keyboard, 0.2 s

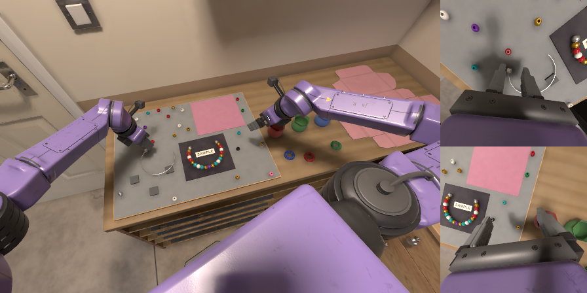R 149 562 463, -32 87 39, 77 0 64, 94. L -279 635 408, 11 98 17, 83 0 -55, 34. Base. Head -32 58. Camera 1504, 0 85 53, 100 0 0

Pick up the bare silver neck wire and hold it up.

L> a3 f10 e1
